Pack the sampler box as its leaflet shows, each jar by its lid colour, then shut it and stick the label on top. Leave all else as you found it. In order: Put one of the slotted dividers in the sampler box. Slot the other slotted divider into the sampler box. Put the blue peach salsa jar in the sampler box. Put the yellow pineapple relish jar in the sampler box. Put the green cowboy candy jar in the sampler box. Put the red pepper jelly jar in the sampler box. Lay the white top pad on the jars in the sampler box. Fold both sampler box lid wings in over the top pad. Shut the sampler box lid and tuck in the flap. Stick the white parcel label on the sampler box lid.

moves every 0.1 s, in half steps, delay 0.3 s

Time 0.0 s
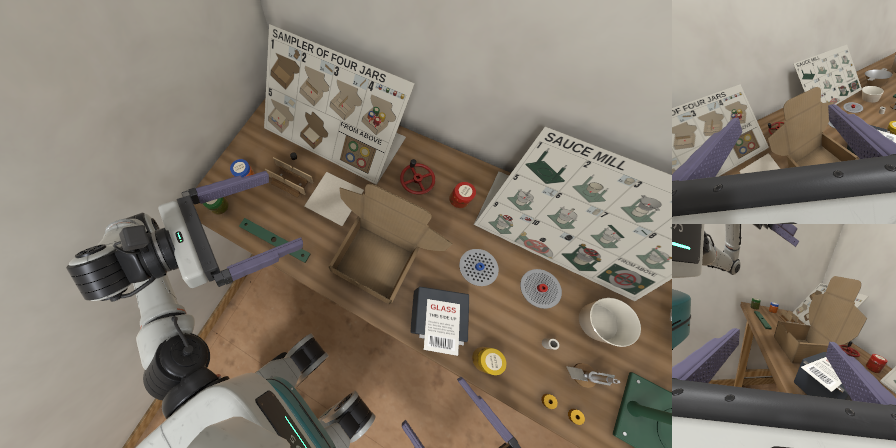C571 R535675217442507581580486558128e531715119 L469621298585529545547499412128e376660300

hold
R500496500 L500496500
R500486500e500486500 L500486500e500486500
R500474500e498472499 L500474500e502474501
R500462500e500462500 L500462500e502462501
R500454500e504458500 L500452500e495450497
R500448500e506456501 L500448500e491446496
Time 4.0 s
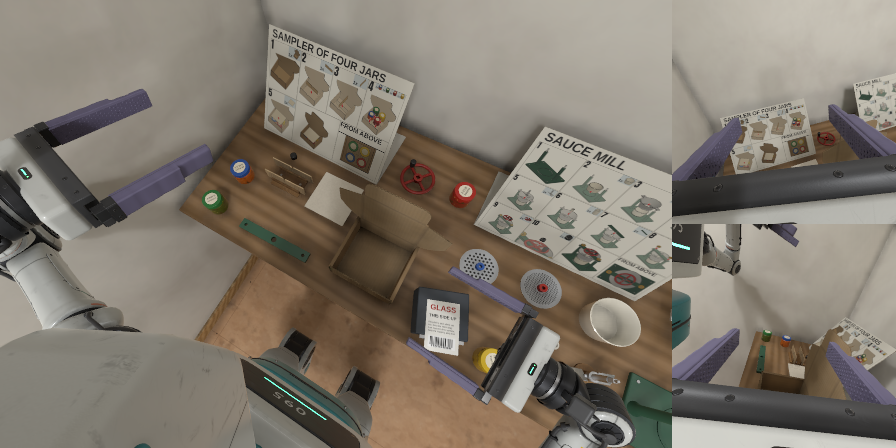C571 R529638260418507557556486582128e559678166 L440584314565529571574499433128e353622284

hold
hold
R501514507494504495460 L503520512500508504460
R502530514487508490460 L508542526499516511460
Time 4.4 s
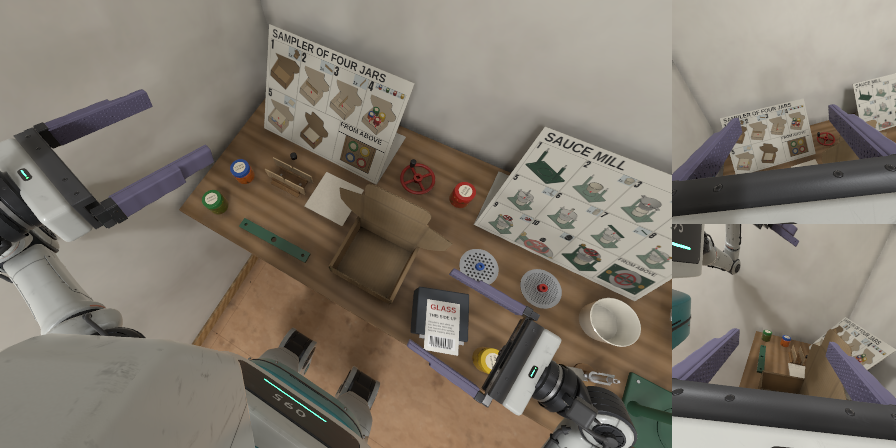C571 R530638259418507557556486582128e559678165 L441584314565529570574499432128e353622284

R503546521480512486460 L514568535497524516460
R504554524474514484500 L519586535496528518500
R506558525474514481460 L518592537497530521460
R508558526474514479460 L517590539497530521460
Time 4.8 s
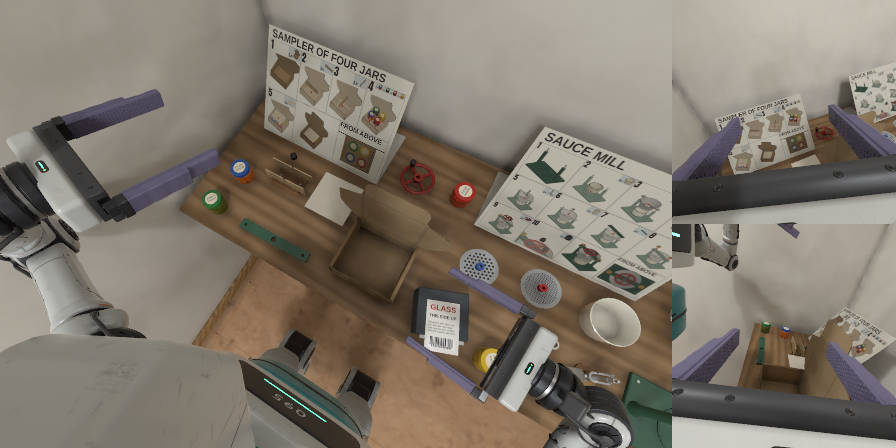C571 R530643261422517560560489580125e561676164 L443592318570534563566504425120e359634288

R507560523474516481460 L517588539497530521460
R507558523474516481460 L515588538497530521460
R509558524475516482460 L513588539499530522460
R510556522476516480460e517488525 L515588540499530522460
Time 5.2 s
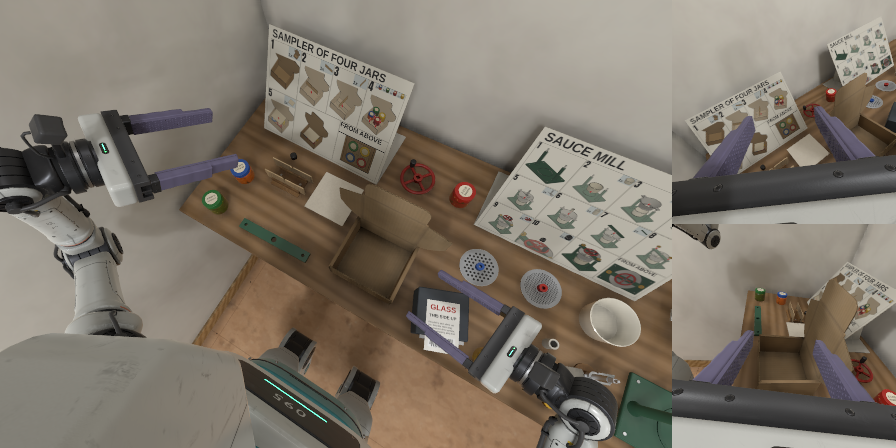C571 R531656267433540562567496574088e567671163 L447612327577546544546510412088e366649286

R508556521474514481474 L515588540497530521474
R507552519475514482500 L512588541497530521500
R507542514481512484500 L510588540499530522500e514494517
R504528511487508490500 L510586540500530520500e524494524
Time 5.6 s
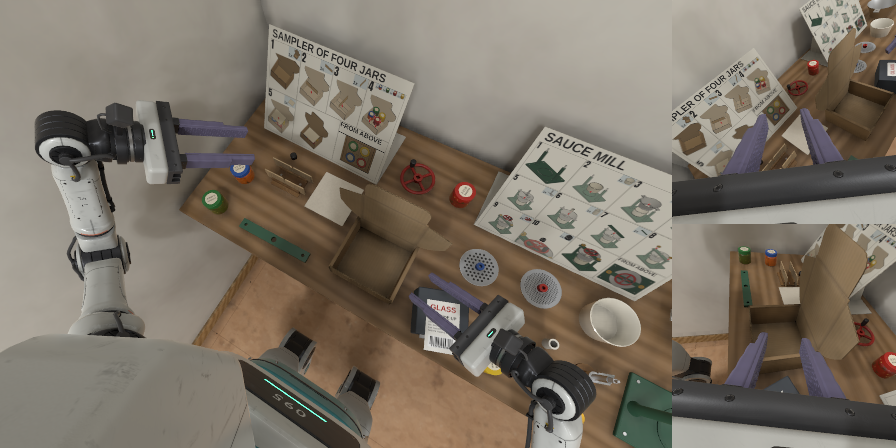C571 R533669272447561560575499567028e571669168 L450631335577559525522513403047e368652286

R504514506 L510586540500530520500e530492530
L512586541497528521500e538490533
R501500498500500500500 L510586540497528521500e548490535
L509586542500530520500e556490537
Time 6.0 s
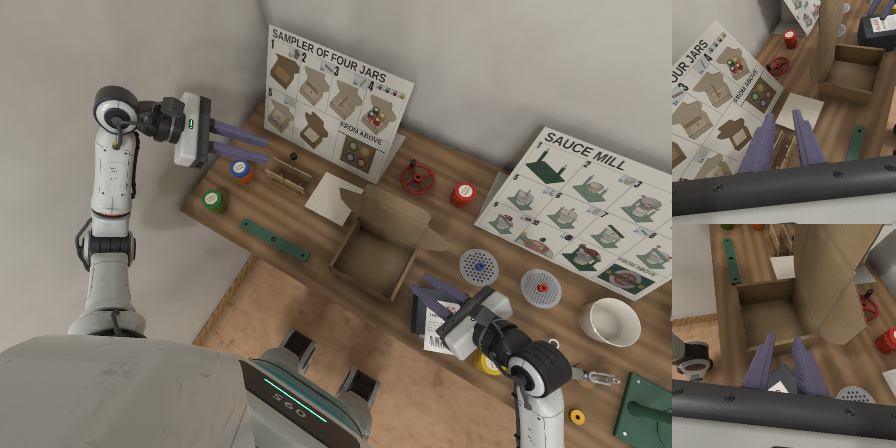C571 R534675274456570556579500562027e573668173 L452651344570571507497513401026e372650291

L509586542500530520500
L509586542499530522500
L507586543499530522500
L507580541500528520500
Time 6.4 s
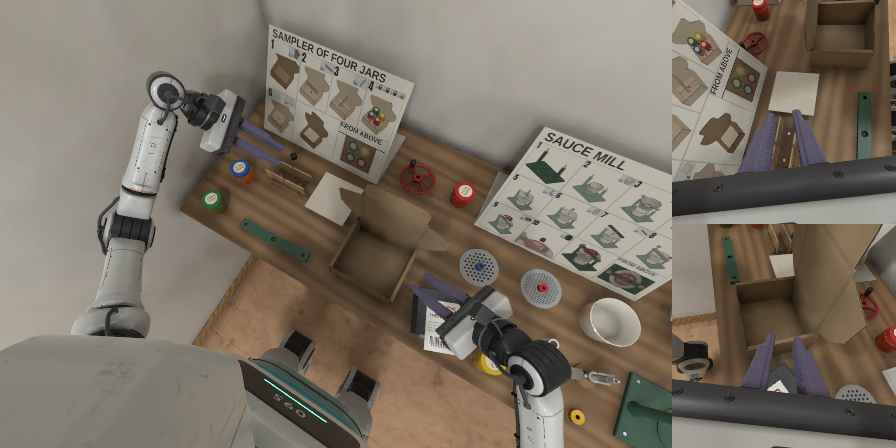C571 R534676274456570556579500562027e573667173 L454670353559580490473508404026e384647299

L506564534500522515500
L504544524501514512500
L500522513
L499508506
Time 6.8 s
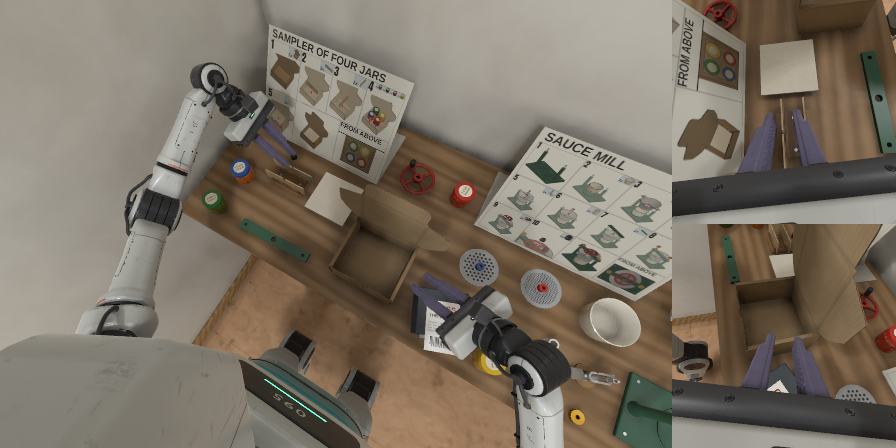C571 R534676274456570556579500562027e573667173 L456686361544587477452500412026e401641307

L499502502502500501500
hold
hold
L503520497497500497500
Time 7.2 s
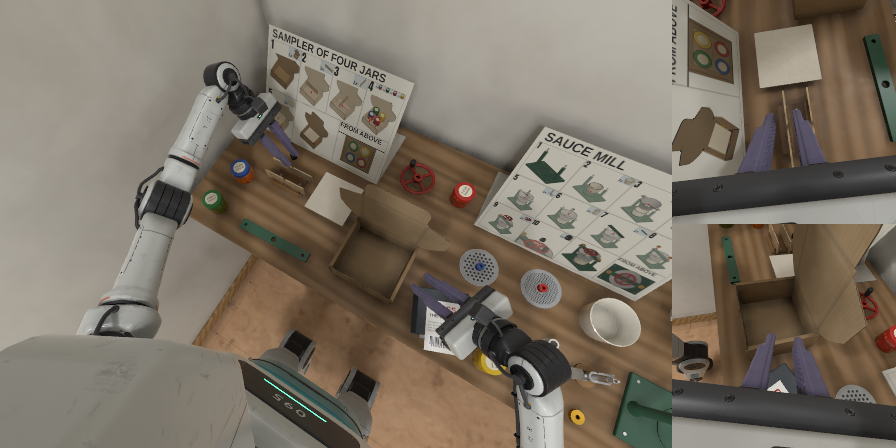C571 R534675274456570556579500562027e573667173 L456689363541588476450500414026e404639308

L507540494495498491500
L510550492495498491500
L508548493496498494500
L506540496
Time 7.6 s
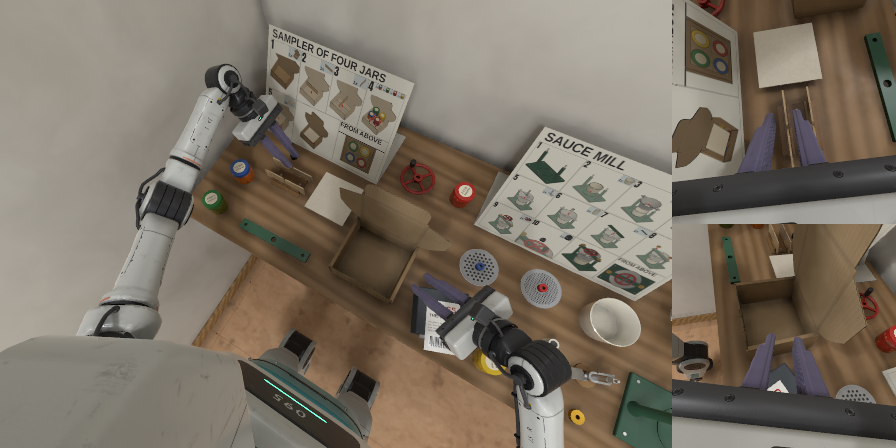C571 R534676274456570556579500562027e573667173 L457694362543587475450500413026e405641308

L503530499499500497500
L500516500
hold
hold
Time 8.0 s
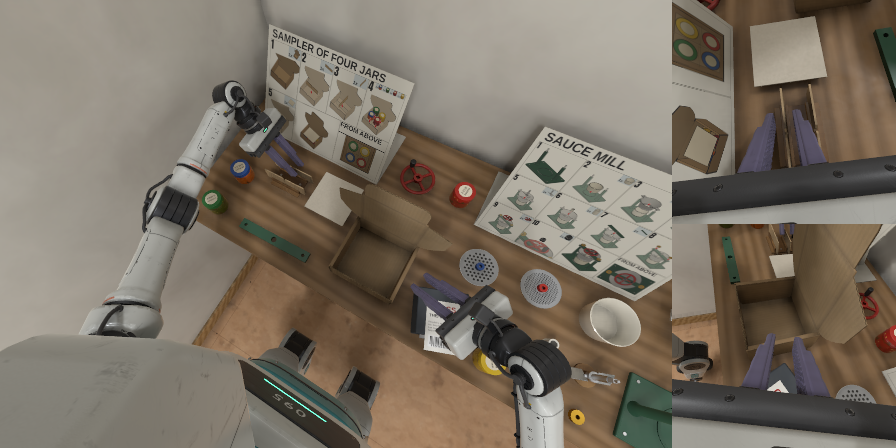C571 R534676274456570556579500562027e573667173 L458702361546585473451500413026e406643307

L500500500502500501474
hold
L500500500500500500500
hold
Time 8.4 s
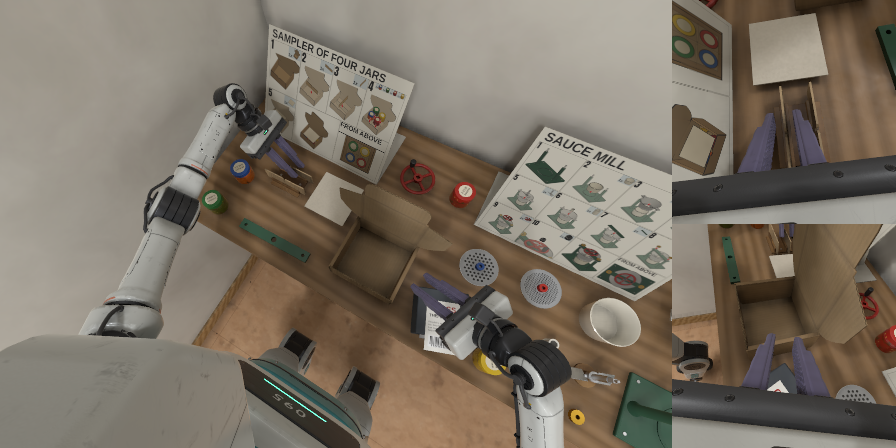C571 R534676274456570556579500562027e573667173 L458703361546585474450500413026e406644307

L500496500
L502474501
L500448500
L503426495
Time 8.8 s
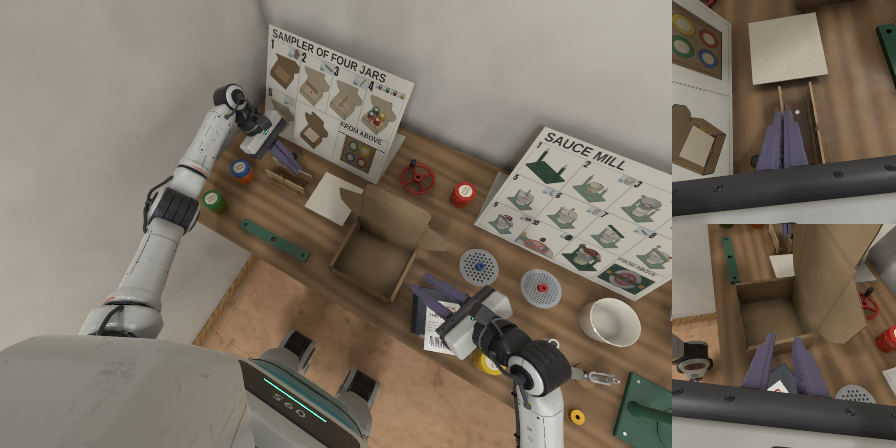C571 R534676274456570556579500562027e573667173 L458703361546585474450500413002e406644307

L507418481e480498500
L517434455
L525460428e452526480
L531482411e440522477
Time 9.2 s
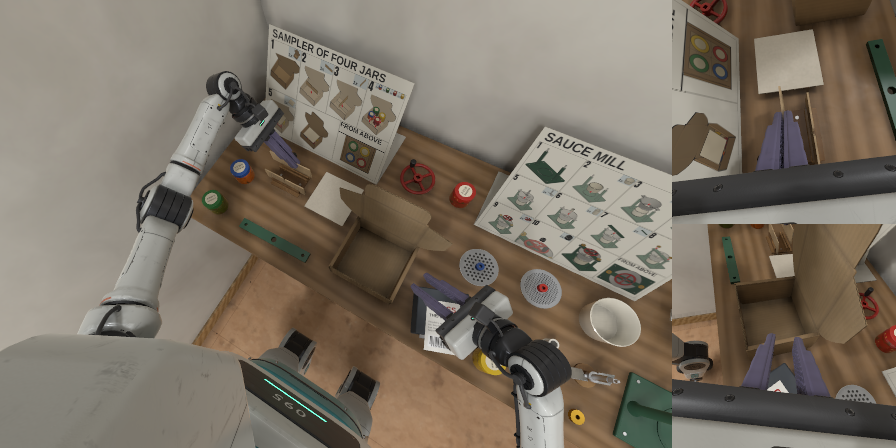C571 R534676274456570556579500562027e573667173 L459688359546585474451501413002e402642307

L535494401e445518477
L538498399
L539498401
L542500405
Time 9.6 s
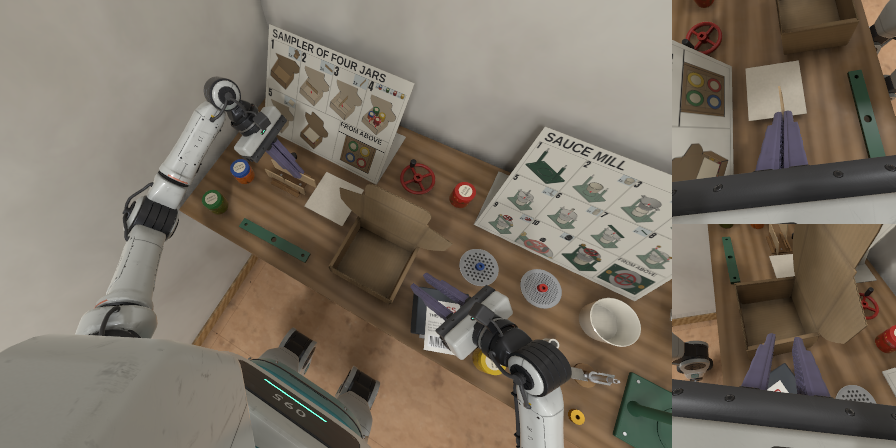C571 R534676274456570556579500562027e573668173 L465683342546585475451501413002e390647302

L549500408
L558500412
L568500421
L576500432
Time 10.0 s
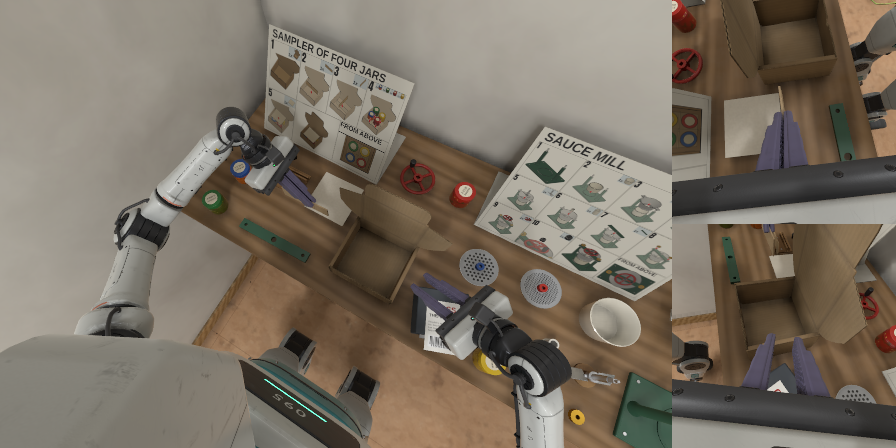C571 R534675274456570556579500562027e573668173 L474682321546585475451501413002e386652298

L583500439
L588502444e573522503
L589502446
L588502448
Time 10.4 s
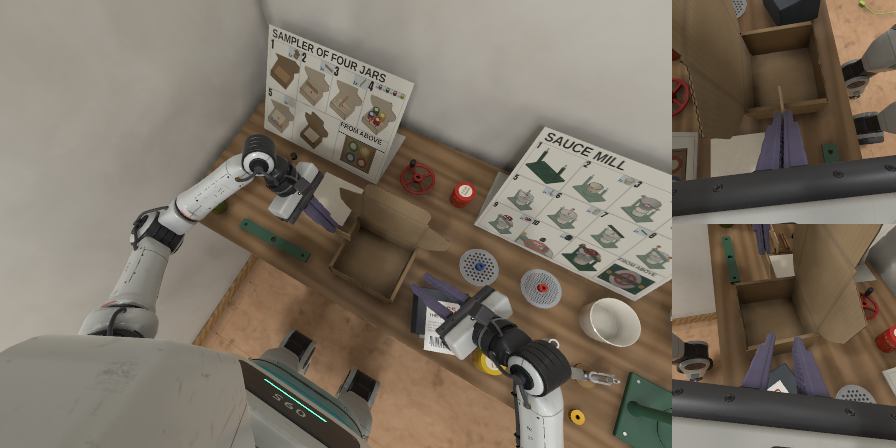C571 R534676274456570556579500562027e573668173 L490682306546585474450500413002e396656298

L584502453
L566502462
L545500475
L522500486
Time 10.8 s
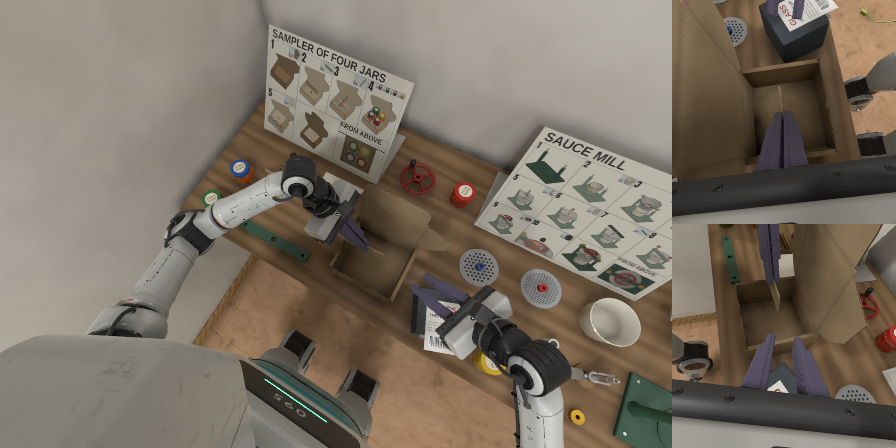C571 R534676274456570556579500562027e573668173 L510683295546585474450500413002e413659299

hold
hold
L499500502
L499504502
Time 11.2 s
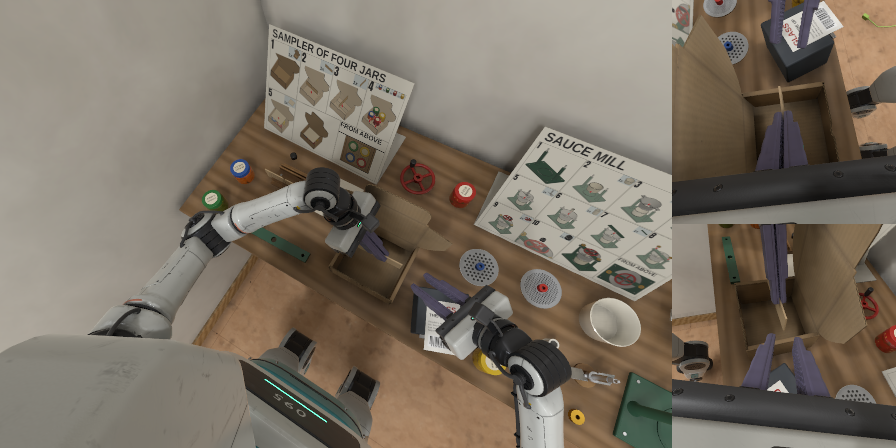C571 R534675274456570556579500562027e573668173 L516683291546585474450500413002e418659298

L499528502
L497554501
L498568499500502500500e488528479
L498568499
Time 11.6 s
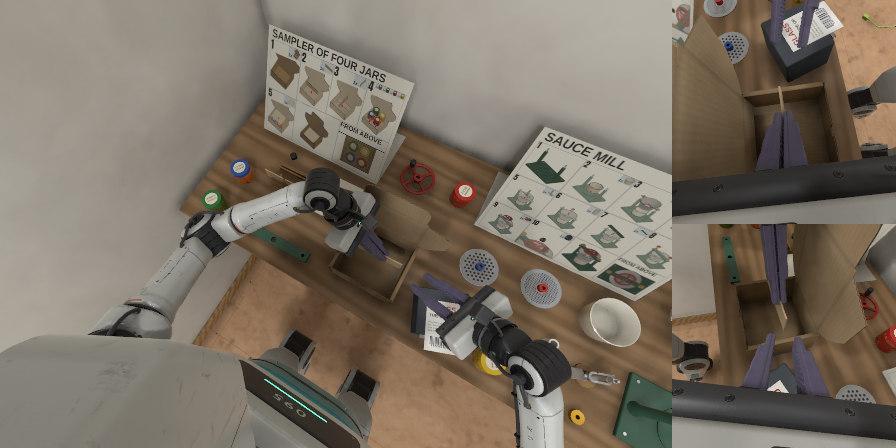C571 R534675274456570556579500562027e573668173 L516685291546585474450500413002e417660298

L498554499
L499538502
L500528500
L500524500499500502524
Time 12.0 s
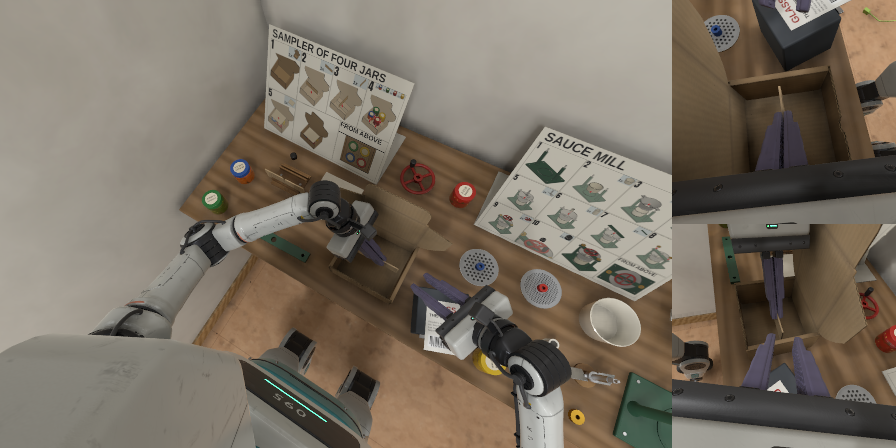C571 R534676274456570556579500562027e573668173 L515699291546585473449500414002e414665294

L500514500
hold
hold
L500494500
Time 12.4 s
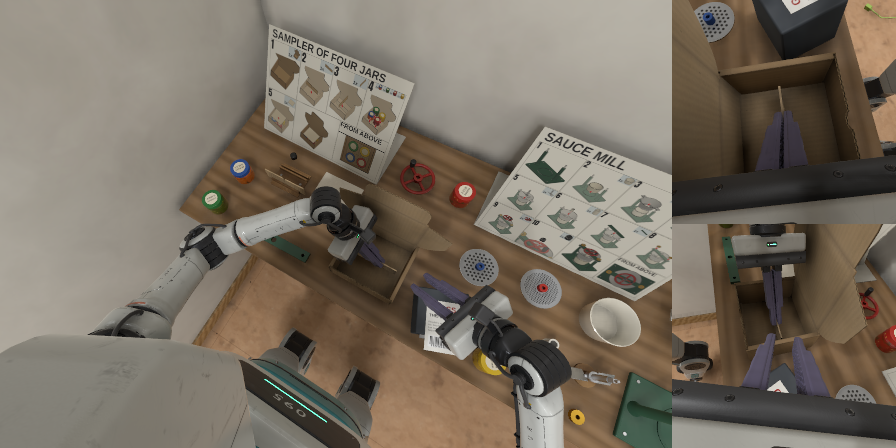C571 R534675274456570556579500562027e573668173 L515704291545585473450499414014e414666293

L500476500
L496458505
L475448515
L454450527
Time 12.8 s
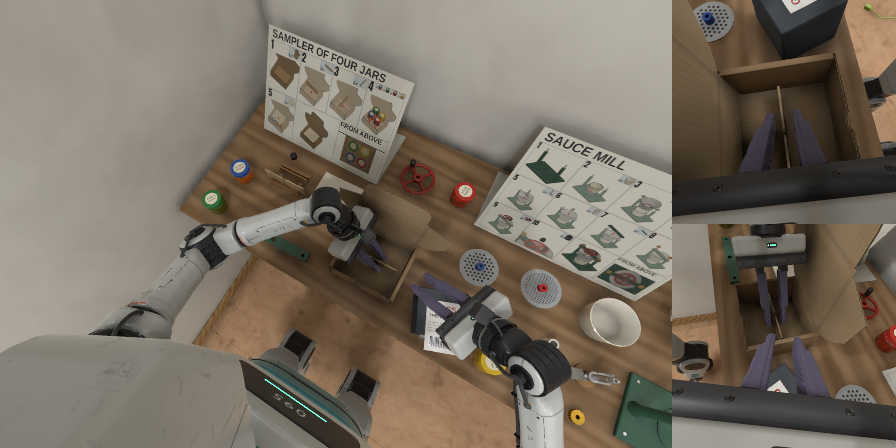C571 R534676274456570556579500562027e573668173 L515702291545585473450499414026e414666293

L433456540501500498500
L421466547499500497500e432486504
L413480550497500497500
L412492552495500496500
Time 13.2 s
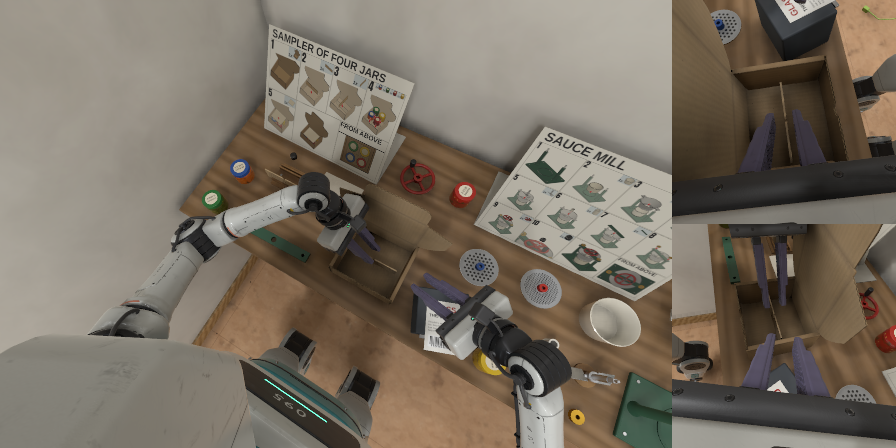C571 R534675274456570556579500562027e573668173 L506691297546585474450500413026e407661297

L411496554495500496500
L412496556496500494500
L417498561496500494500
L422500568496500494500
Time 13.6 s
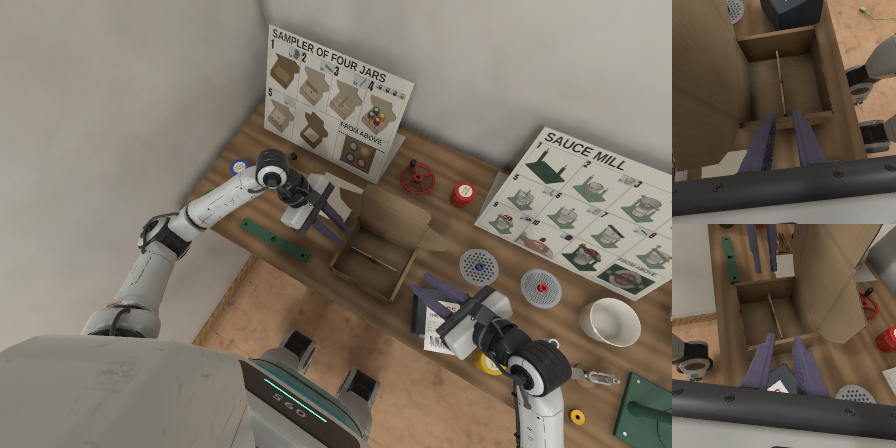C571 R534675274456570556579500562027e573668173 L487688308549582472450500413026e390658295

L428502575495500496500
L434502580497500497500
L443504586498500495500
L447504590498500495500
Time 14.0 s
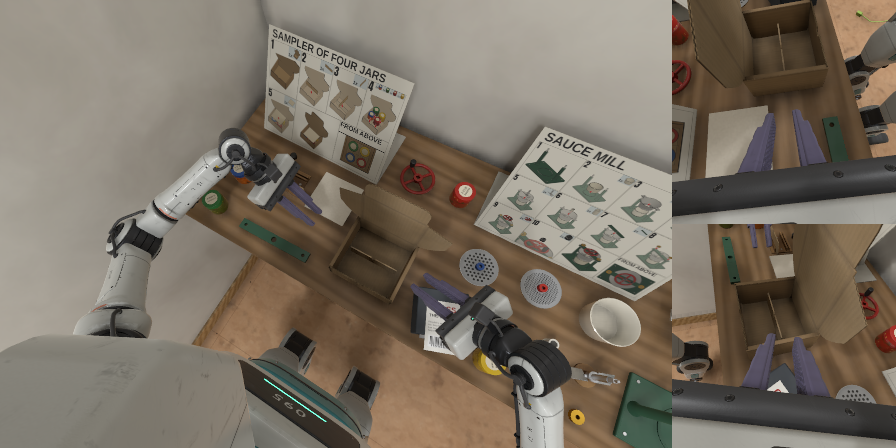C571 R534675274456570556579500562027e573668173 L470688322553579469450500413026e380653294

L452506590497500497500
L455506587497500497500
L464504569499500497500
L474504547500500500500
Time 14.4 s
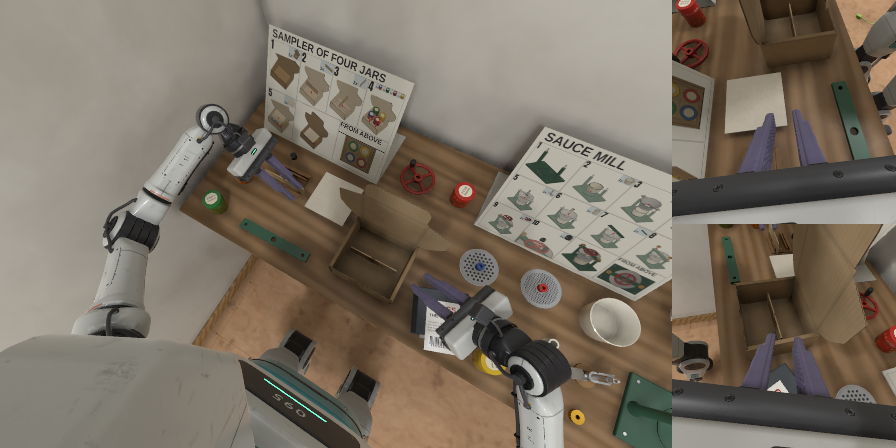C571 R534675274456570556579500562027e573668173 L457689342557576467450500413026e384649298

L489504524
L498502508
hold
L500500500
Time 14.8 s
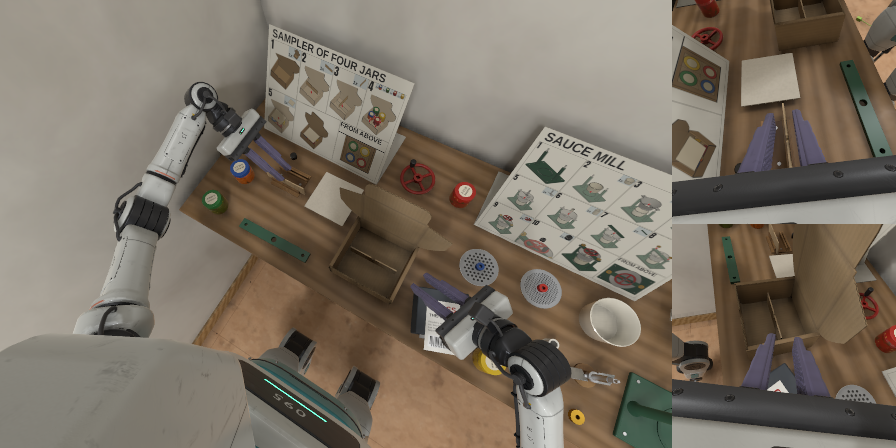C571 R534676274456570556579500562027e573668173 L451689352558574466450500414026e391644303

L500504500
L503522497
L507540494
L507550494
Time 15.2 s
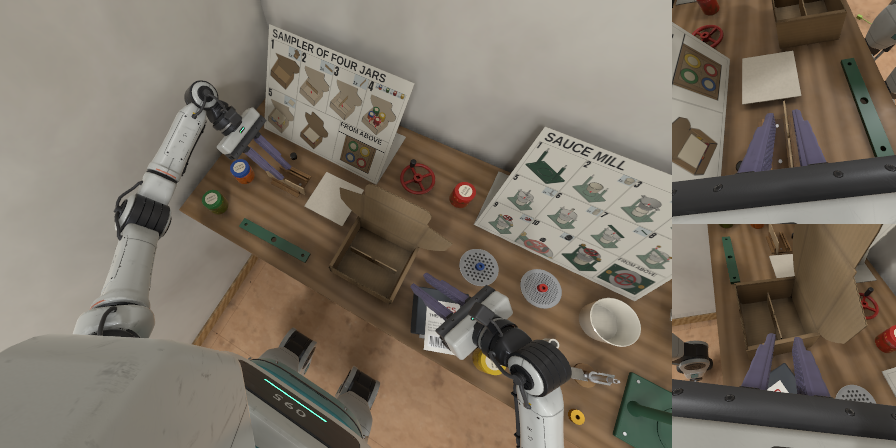C571 R534675274456570556579500562027e573668173 L451690353557575467450500413026e391644303

L506548496501498498500
L503540497
L501528498
L501516498
